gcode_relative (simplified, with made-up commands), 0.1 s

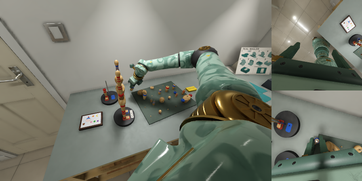R 536 -436 97, 42 2 -91, 5 -100 0, 18. L 417 200 381, 0 0 -100, 0 -100 0, 110. Base. Head -46 42. Camera 135 -60 551, 52 -53 -67, -72 -70 0

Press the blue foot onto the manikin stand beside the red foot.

T1 G91 G1 X12.3 Y19.6 Z-1.9 A-0.1 B-0.2 C7.5 S0.4
